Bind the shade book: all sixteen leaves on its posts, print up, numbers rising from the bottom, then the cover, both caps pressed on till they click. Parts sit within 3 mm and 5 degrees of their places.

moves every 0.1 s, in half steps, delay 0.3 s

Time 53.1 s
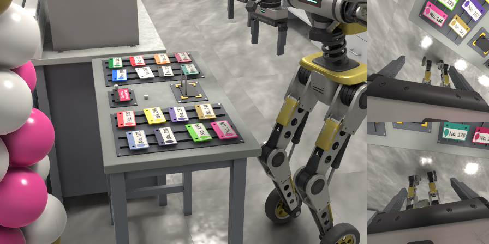C528 R554637714500600500450500587110e530593782 L564630622500600500450500586110e633587606

hold
B504500500
B515500500
B529500500
B543500500
B553500500
B559500500
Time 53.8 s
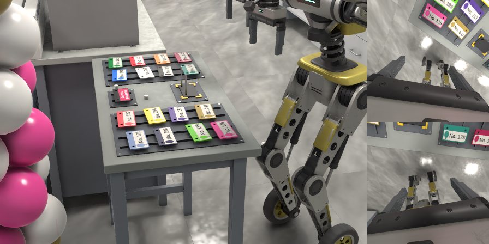C528 R549637711500600500450500587110e525593779 L559630619500600500450500586110e628587603

B560500500
B558500500
B552500500
B542500500
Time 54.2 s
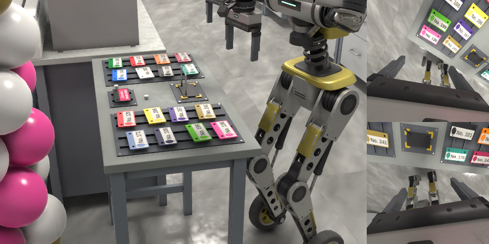C528 R527637699500600500450500587110e504593766 L538630607500600500450500586110e607587591

B529500500
B515500500
B505500495
B502500481
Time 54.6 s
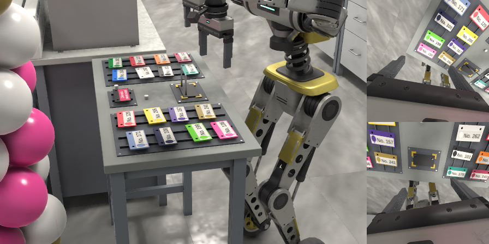C528 R512637690500600500450500587110e490593758 L522630598500600500450500586110e593587583

B505500464
L496500501 B509499449
R498502502 B512499439
L498500502 B513499434
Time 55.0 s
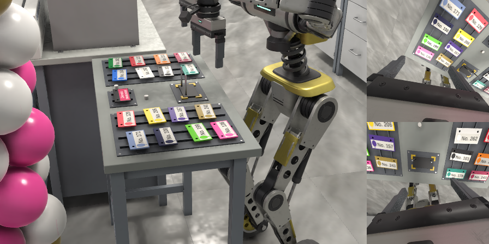C528 R509637693500600500455500589110e489593762 L515630600500600500454500589110e583587581

R500500502 L500500502 B512500435
B511500442
B508500455
B505500472
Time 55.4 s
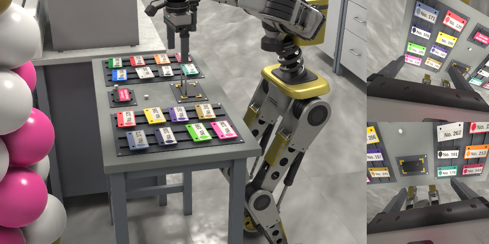C528 R505637706500600500470500595110e495593775 L494630614500600500470500595110e562587583

L502500498 B502500489
R502498496 L504500496
hold
hold
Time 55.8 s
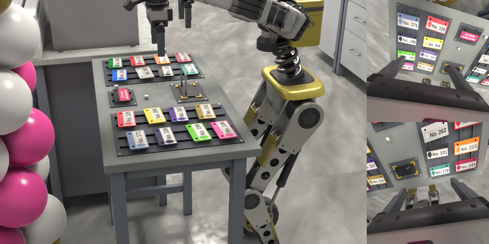C528 R503637715500600500481500598110e503593786 L482630625500600500481500598110e543587587

hold
E503503
E519518
E543541
E561557
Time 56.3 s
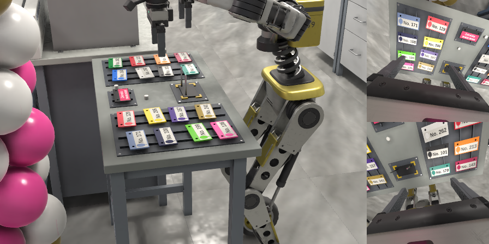C528 R503637714500600500481500598110e503593786 L483630624500600500481500598110e543587586

E558555
hold
hold
hold
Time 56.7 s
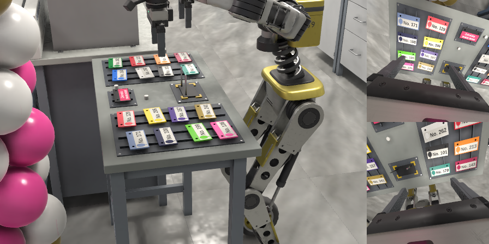C528 R503637714500600500481500598110e503593786 L483630624500600500481500598110e543587586

hold
hold
hold
hold
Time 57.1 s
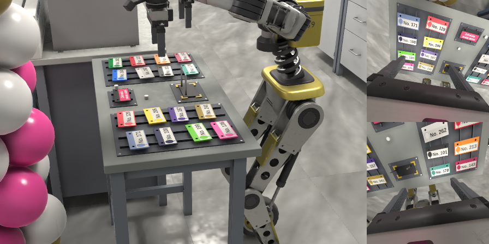C528 R503637714500600500481500598110e503593786 L483630624500600500481500598110e543587586

R498506502500506500500 L501506496500494500500
R493512505500514500495 L502514490500486500495
R490520508500524500500 L503524484500476500500
R486526511500532500492 L502532480500468500494
R483530513500536500500 L503536476500464500500
R483530513500538500497 L503536476500464500497
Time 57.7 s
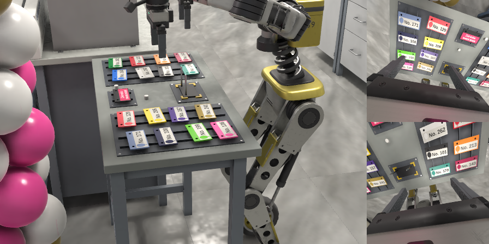C528 R502639715500600500488500599105e504594787 L483632623500600500474500597105e544588585

R485532513500538500500 L505536476500464500500
R485532513500538500496 L505538476500462500496
R483532513500538500500 L505536476500462500500
R483530513500538500496e506508511 L503536476500464500496
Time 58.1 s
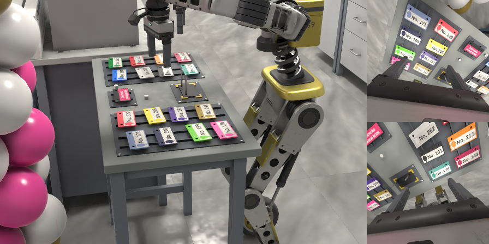C528 R499645718500600500515500599098e504598790 L483640618500600500450500586098e546592582

R483530513500538500500e506506511 L503536476500464500500e512508490
R483530513500538500496 L503536476500462500496e512508490
R483530513500536500500 L503536476500462500500e510512490
R483530513500536500497 L505538476500464500497e510514490
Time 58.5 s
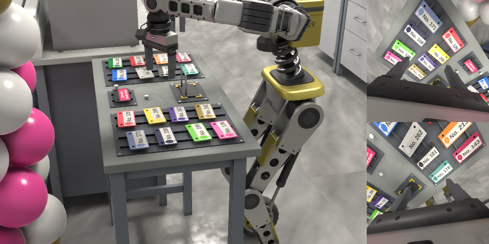C528 R496652721500600500543500590090e505600792 L484648613500600500428500569090e549594579

R483532513500538500500 L505536476500464500500e510510492
R483532513500538500496 L505536476500464500496
R483530513500538502500 L503536476500462500500
R485530513500538500496 L503538474500462500496
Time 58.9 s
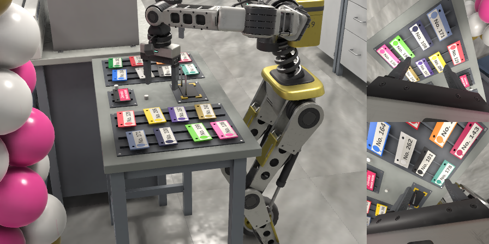C528 R492658723500600500563500578083e506602794 L485655608500600500413500550083e550596578

R483530513500538500500 L503536476500464500500
R483532513500536500496 L503536476500464500496
R483532513500536500500 L503536476500462500500
R483532513500538500497 L505538476500462500497
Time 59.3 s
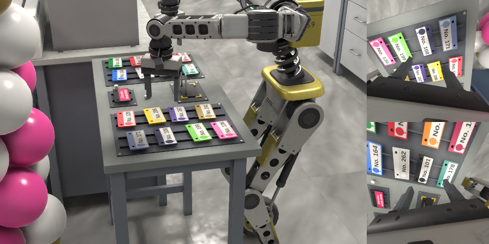C528 R489664726500600500583500556075e507605796 L486663603500600500403500524075e552599576

R485532513500538500500 L505540476500464500500
R486536511500534502500 L503540476500466500500
R490540508500524500500 L501542484500478500500
R495540503500512500500e496508497 L501540494500490502500
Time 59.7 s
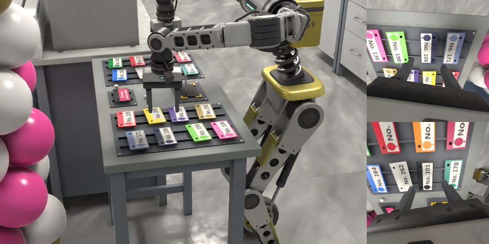C528 R485671729501600500595499531068e507608797 L486671598500600500400500496068e553602575

R498526502 L500526498
hold
hold
hold
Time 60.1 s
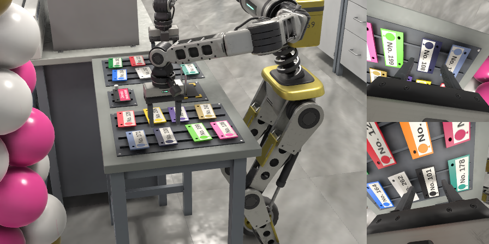C528 R483680731500600500599500513068e507611797 L487680594500600500402500478068e553606574

R502516490
R503532482
R503536482
R503528486
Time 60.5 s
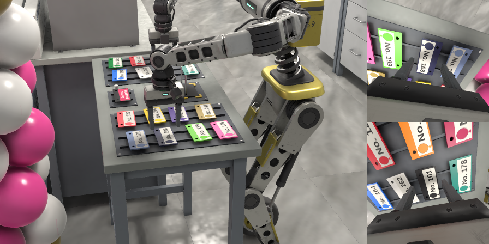C528 R483682730500600500599500513068e507612797 L487681594500600500402500478068e553606574

R503520493
R501514496
hold
R500502500
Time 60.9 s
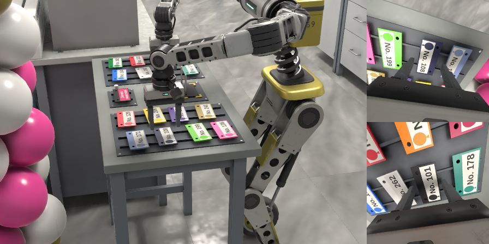C528 R484688727500600500599500514068e504614794 L487681594500600500402500479068e553606574

R500500500500500500480
hold
hold
hold
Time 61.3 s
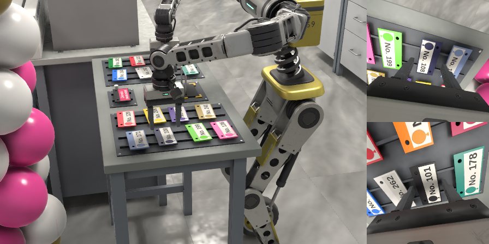C528 R484689727500600500599500513068e504615794 L487680594499600500402500479068e553606574

R500496500
R502482498
R505464493500500500504
R515444472
R526428450500498500500
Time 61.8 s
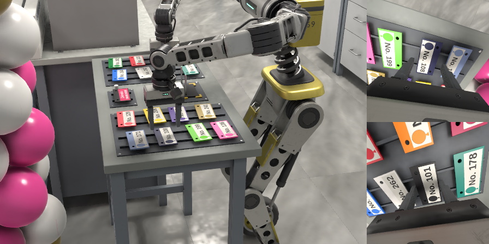C528 R484689727500600500599500513055e504615794 L487681594500600500402500479068e553606574

R533426433e473460450
R539432426500496500500e471458439
R542448418e469466429
R547466413500496498500e467478416
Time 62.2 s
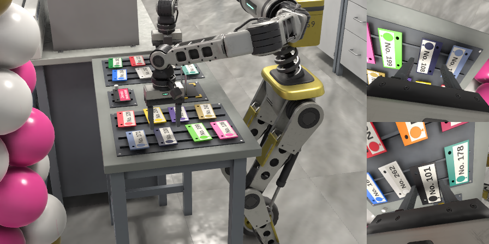C528 R488676719500600500599500514055e501608788 L487681594500600500402500479068e553606574

R548486409e469484407
R546498411500498500500
R538502430498498500500
R525502452498498500500
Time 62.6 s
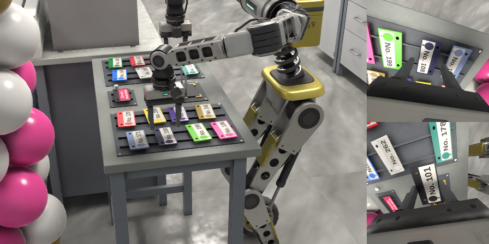C528 R496666704500600500599500516055e496603776 L487680594500600500402500479068e553606574

R512500478
R503500493
hold
hold
